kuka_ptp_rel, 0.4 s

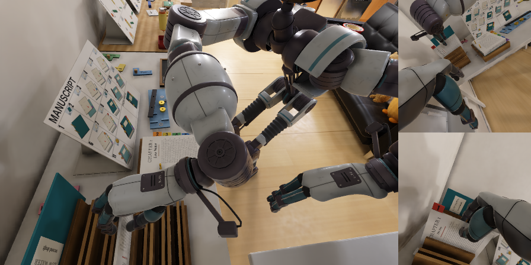R joints 136 -16 -97 62 -138 92 -74, 876 337 194, 44 -3 -90, 82 -41 41, 15, tips 22 40 153, 30 76 155, 6 76 154. L joints 96 116 -56 132 107 -49 -5, 475 479 157, 0 0 -100, -92 39 0, 119, tips 22 14 152, 30 -130 154, 6 -130 154. Torso joints 284. Base. Camera 820 481 614, -37 -52 -77, -86 50 8

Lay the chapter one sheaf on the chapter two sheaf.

R: GRIP(0.5)
R: SET_thumb({thumb_x 0.1, thumb_y 5.6, thumb_z 0.0})
R: SET_index({index_x 0.0, index_y -7.7, index_z 0.2})
R: SET_middle({middle_x 0.0, middle_y -6.7, middle_z 0.1})
